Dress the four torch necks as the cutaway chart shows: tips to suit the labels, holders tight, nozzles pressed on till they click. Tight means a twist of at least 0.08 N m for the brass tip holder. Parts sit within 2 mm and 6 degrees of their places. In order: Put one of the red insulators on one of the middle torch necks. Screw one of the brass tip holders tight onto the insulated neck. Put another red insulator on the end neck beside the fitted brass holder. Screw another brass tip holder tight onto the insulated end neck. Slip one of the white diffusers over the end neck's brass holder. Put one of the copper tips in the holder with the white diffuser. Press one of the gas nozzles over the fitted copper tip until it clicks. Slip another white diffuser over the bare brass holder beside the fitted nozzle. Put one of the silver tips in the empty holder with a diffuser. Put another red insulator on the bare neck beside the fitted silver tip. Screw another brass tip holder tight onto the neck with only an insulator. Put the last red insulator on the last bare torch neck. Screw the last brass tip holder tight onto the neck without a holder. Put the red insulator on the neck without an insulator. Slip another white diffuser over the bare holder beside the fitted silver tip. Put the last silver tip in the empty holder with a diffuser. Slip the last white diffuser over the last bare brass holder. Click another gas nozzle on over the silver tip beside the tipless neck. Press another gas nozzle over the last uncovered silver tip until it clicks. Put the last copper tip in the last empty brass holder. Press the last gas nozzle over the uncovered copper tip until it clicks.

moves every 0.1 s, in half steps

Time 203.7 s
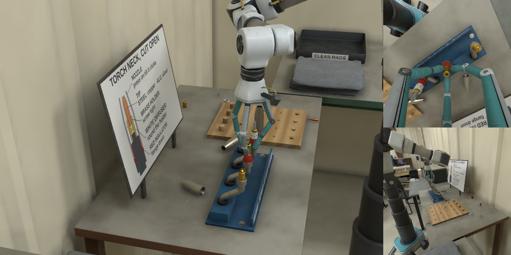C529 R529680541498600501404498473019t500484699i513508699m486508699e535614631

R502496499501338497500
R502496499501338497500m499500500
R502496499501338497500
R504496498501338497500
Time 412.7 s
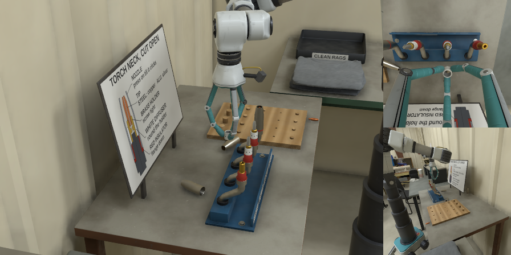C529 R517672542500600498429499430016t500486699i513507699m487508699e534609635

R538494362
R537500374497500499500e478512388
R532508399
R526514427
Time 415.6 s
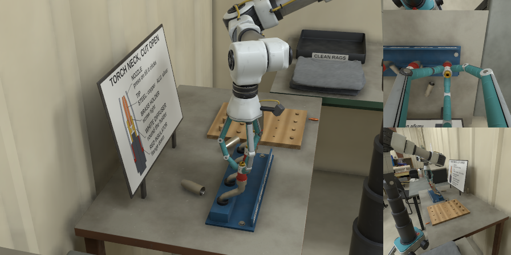C529 R523682519499600500429499430016t500487699i513507699m487508699e531616611

hold
Rt500503499i496497498m505497498
Rt500499500i499500500m500500501
Ri501500500m499500500
Rt500499500i501501500m499501500
Rt500498500i502501500m498501499
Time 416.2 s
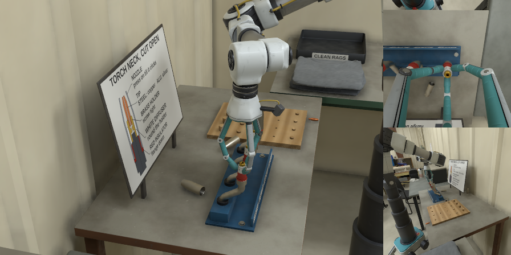C529 R523682519499600500429499430020t500485699i515508699m486509700e531616611

Rt500497500i502501500m498501500
Rt500493500i505503500m495503500
Ri504502500
hold
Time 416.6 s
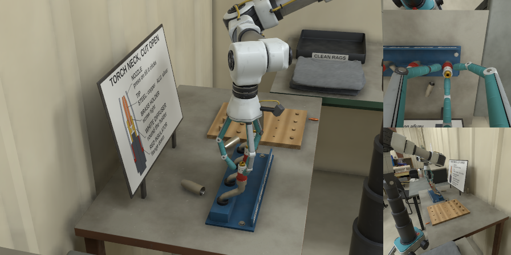C529 R523682519499600500429499430032t500478699i519511699m481511700e531617611

hold
R504496498
R504492498
R501478497t500494500i505503500m495503500
R500452496t500493500i506504500m493503500
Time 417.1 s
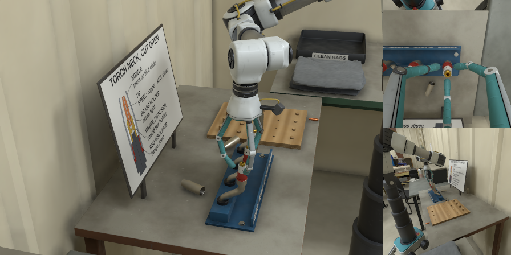C529 R523681519499600500429499430039t500474699i522513699m478513700e531616611

R496430496
R493414495499502503500m498501500
R488416513496504504500
R482430540490504507500
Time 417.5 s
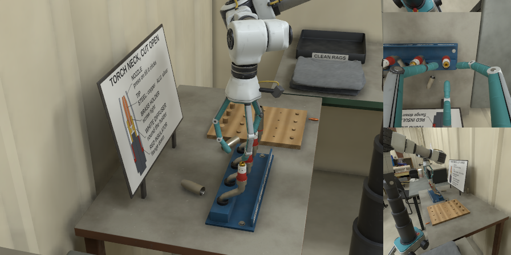C529 R521669520498600498428497431046t500470699i525515699m474515700e529611610

R481454565488504508500
R482474576487504509500e516488604
R485488577488506508500e522494603
R486496574488506508500e527494603
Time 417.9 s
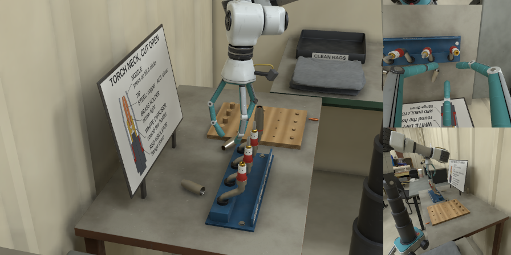C529 R518664531493599491427489433046t500470699i526515699m474515700e531609625

R488500573488506508500
R488504571488504508500
R489504572488504508500
R489506572488504508500
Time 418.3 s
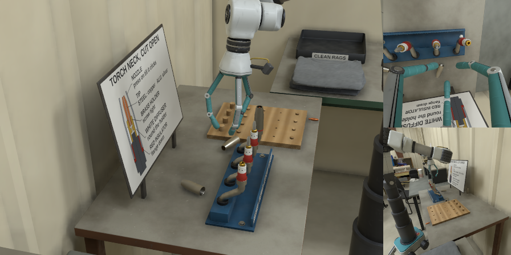C529 R515665542488598485425481436046t500470699i526515699m474515700e536609640

R488506573487504506500
R488508573487504506500
R488506573487504506500
R488506573488506508500
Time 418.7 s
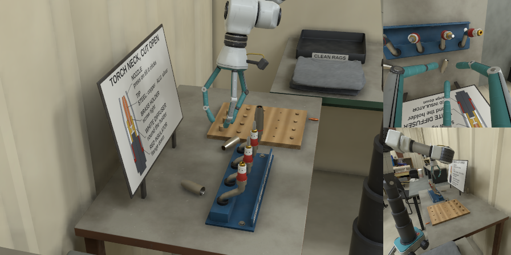C529 R513666552485597479425475439046t500470699i526515699m474515700e545608655

R490506574488506508500
R490508574488506508500
R489506572487504506500
R488508573487504506500
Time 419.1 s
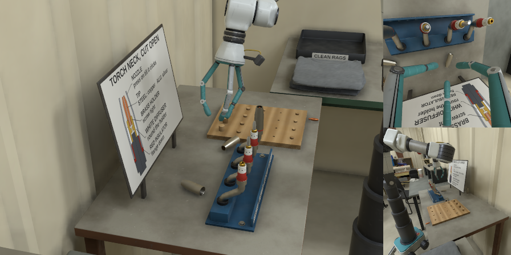C529 R510667564480594473424468443046t500470699i526515699m474515700e555605669

R488508573487504506500
R488506573488504508500
R488506573488504508500
R489506572487504506500
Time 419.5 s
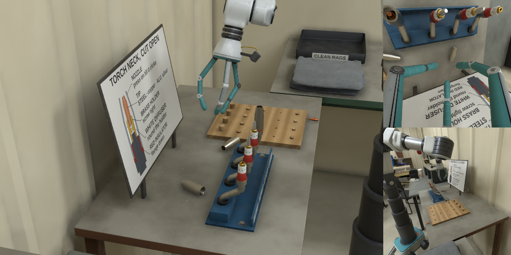C529 R508669576476591467424461447046t500470699i526515699m474515700e566599680

R488508573486504507500
R488506573486504507500
R488508575486504507500
R488508573487504506500
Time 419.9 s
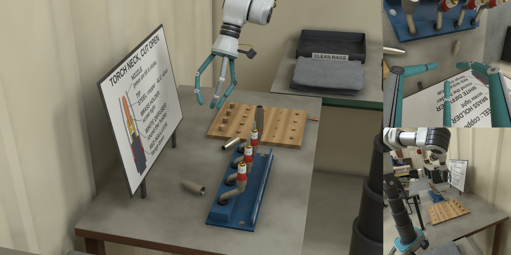C529 R505670588472588461425455452046t500470699i526515699m474515700e577590688

R488508573487504506500
R488508573487506506500
R488506573487506506500
R489506572487504506500
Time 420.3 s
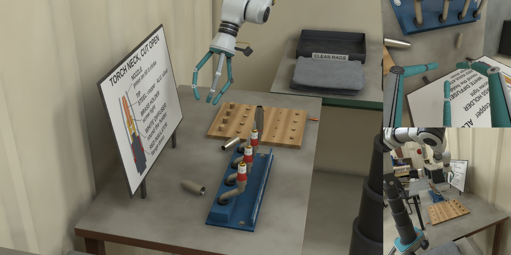C529 R503672599468584456425449458046t500470699i526515699m474515700e586582692

R488506573486504507500
R488508573486504507500
R488508575486504507500
R488508573487504506500
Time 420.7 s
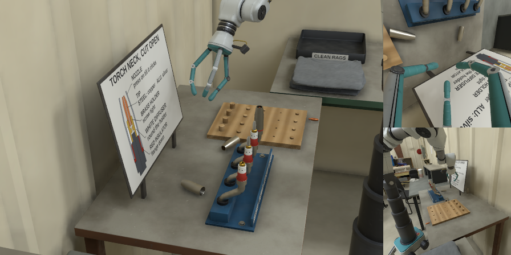C529 R500673611465579450426443463046t500470699i526515699m474515700e592574695

R488508573487504506500
R488508573487504506500
R488508571487504506500
R487506572487504506500
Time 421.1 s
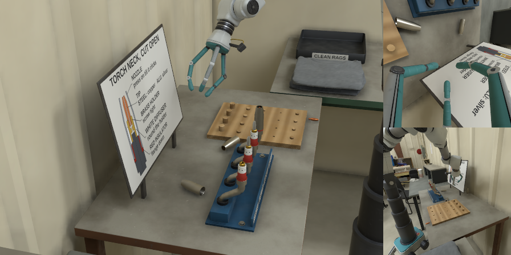C529 R498674622461574445427439469046t500470699i526515699m474515700e595570695

R486508570487504506500
R483508569487504504500
R482510567487504504500
R479510564487504504500
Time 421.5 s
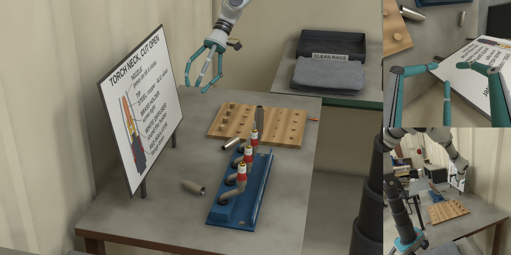C529 R495676633458569441428435475046t500470699i526515699m474515700e596570696

R477512561485502505500
R470516555485502505500
R463520552486502507500
R458524550487502506500
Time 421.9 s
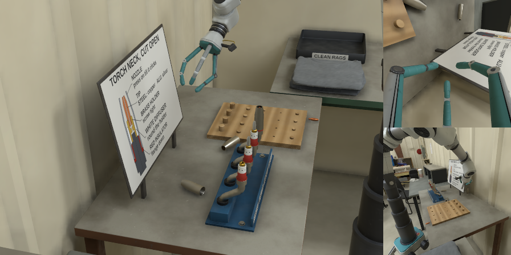C529 R489679643455563436430431482046t500470699i526515699m474515700e594574695

R459522543487502506500
R464520531491502504500
R470516521493502504500
R473514513493502504500e471536487
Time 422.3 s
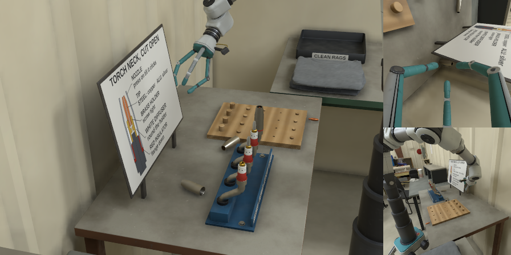C529 R483683648453558433431429486046t500470699i526515699m474515700e588579693

R477516512493502504500e480546487
R479518513492502502500e486558489
R478520513492502502500
R477520516
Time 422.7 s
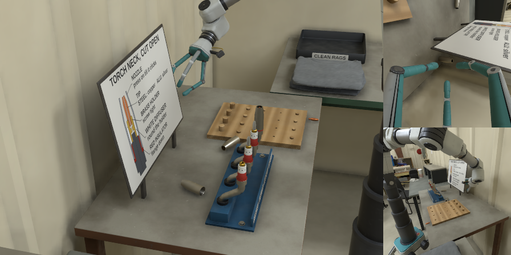C529 R479685650452555431432427489046t500470699i526515699m474515700e585586692

R476518514495502503500
R458538505489504505500e473598469
R435564499481504507500e460652437
R428588485477504507500e444688407
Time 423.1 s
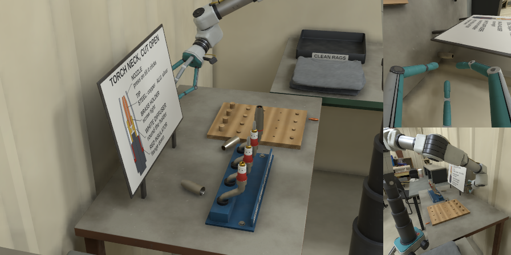C529 R470691651450549428434425495046t500470699i526515699m474515700e581598688

R431598474477506507500e433686384
R452590462480506505500e435650383
R470572457486504503500
R487546464
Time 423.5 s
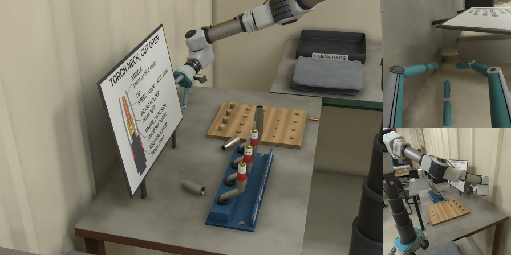C529 R462705646448539424436423504046t500470699i526515699m474515700e573623672

R495522476
hold
hold
hold
hold
